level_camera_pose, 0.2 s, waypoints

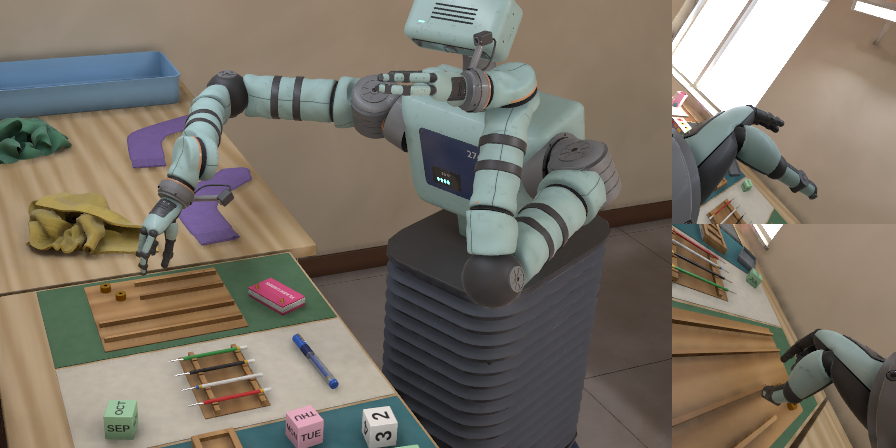R -285 798 1451, -12 98 -16, -50 -20 -84, 27, tips 13 13 105, 13 67 105, 5 37 63. L 93 418 1348, -98 1 22, 21 20 96, 81, tips 13 10 103, 18 -89 104, 3 -89 105. Base. Camera 868, 2 44 90, 100 -4 0
R429699613488598484450480416027t500500500i500500500m500500500 L523605587402501522521520596081t500500500i500500500m500500500 B500500500

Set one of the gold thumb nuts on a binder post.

R421702612495600493454491412023t500502499i500496500
